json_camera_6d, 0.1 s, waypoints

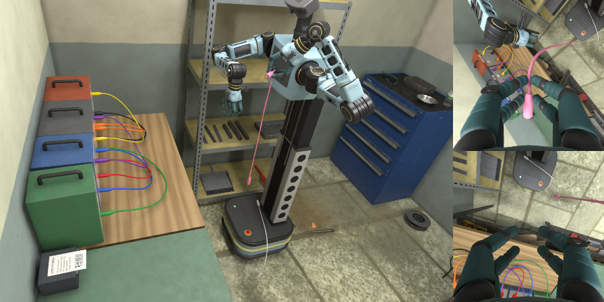R 20 -186 1537, -13 79 60, 60 54 -59, 29, tips 19 -23 131, 19 23 131, -19 23 131, -19 -23 131. L 184 -312 1220, -60 45 66, 67 74 10, 1, tips 19 10 129, 19 -7 130, -19 -12 131, -19 14 132. Base. Camera 1916, 13 -79 -60
{"right": {"position": [0.020, -0.186, 1.537], "rotation": [0.788, -0.288, 0.545, 0.603, 0.542, -0.585], "gripper": 0.029, "thumb": [0.019, -0.023, 0.131], "index": [0.019, 0.023, 0.131], "middle": [-0.019, 0.023, 0.131], "ring": [-0.019, -0.023, 0.131]}, "left": {"position": [0.184, -0.312, 1.220], "rotation": [0.443, -0.500, 0.744, 0.666, 0.739, 0.100], "gripper": 0.001, "thumb": [0.019, 0.010, 0.129], "index": [0.019, -0.007, 0.130], "middle": [-0.019, -0.012, 0.131], "ring": [-0.019, 0.014, 0.132]}, "base": [0.000, 0.000, 0.000]}

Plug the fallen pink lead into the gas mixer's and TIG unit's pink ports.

{"right": {"position": [0.020, -0.186, 1.538], "rotation": [0.792, -0.278, 0.543, 0.595, 0.546, -0.590], "gripper": 0.030, "thumb": [0.019, -0.023, 0.131], "index": [0.019, 0.023, 0.131], "middle": [-0.019, 0.024, 0.130], "ring": [-0.019, -0.024, 0.131]}, "left": {"position": [0.184, -0.312, 1.220], "rotation": [0.447, -0.496, 0.744, 0.667, 0.740, 0.093], "gripper": 0.000, "thumb": [0.019, -0.015, 0.114], "index": [0.019, 0.028, 0.101], "middle": [-0.019, 0.027, 0.101], "ring": [-0.019, -0.029, 0.100]}, "base": [0.013, 0.001, 0.000]}
